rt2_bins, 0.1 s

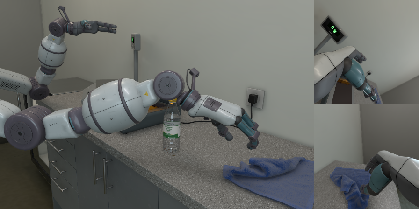R 1077 -632 152, 59 10 -80, 38 -91 17, 56, tips 21 20 153, 30 96 154, 6 96 154. L 777 163 448, 47 -88 -11, -88 -47 0, 119, tips 21 13 152, 30 -130 154, 6 -130 154. Camera 644 -1240 446, 28 92 -27, 96 -29 2

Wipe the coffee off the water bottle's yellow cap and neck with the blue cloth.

0 131 128 120 128 128 128 136 128 128 128 128 128 128 128 128 128 128 128 128 128 128 128 0 128 128 128 128 128 128 128 128 128
